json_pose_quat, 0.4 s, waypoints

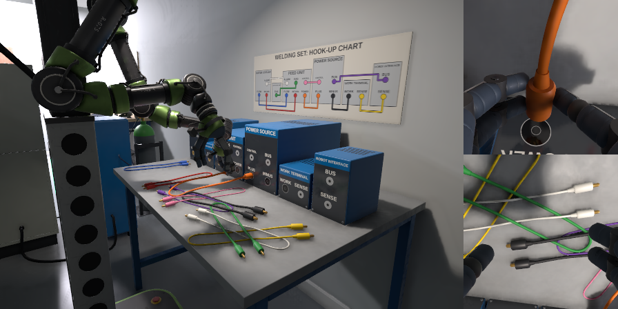R 234 -290 1010, 6 2 -100, -30 95 0, 84, tips 0 -51 146, 12 50 147, -12 50 147. L 516 62 856, 29 1 -96, -1 100 0, 18, tips 0 18 144, 12 -18 146, -12 -18 146. Base. Camera -185 -999 1230, 55 80 -22, 82 -57 0
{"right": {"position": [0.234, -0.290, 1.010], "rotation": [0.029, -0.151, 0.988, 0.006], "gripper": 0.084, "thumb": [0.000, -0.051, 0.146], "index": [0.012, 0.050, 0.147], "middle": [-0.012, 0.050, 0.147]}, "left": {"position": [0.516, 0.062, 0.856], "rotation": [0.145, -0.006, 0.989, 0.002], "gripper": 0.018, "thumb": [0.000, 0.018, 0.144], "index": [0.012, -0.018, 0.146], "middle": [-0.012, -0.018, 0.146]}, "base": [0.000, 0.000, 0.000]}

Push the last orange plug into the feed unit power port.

{"right": {"position": [0.234, -0.290, 1.009], "index": [0.012, 0.051, 0.147], "middle": [-0.012, 0.051, 0.147]}, "left": {"position": [0.527, 0.063, 0.856], "rotation": [0.148, 0.002, 0.989, -0.001], "gripper": 0.004, "thumb": [0.000, 0.002, 0.138], "index": [0.012, -0.003, 0.140], "middle": [-0.012, -0.002, 0.140]}}
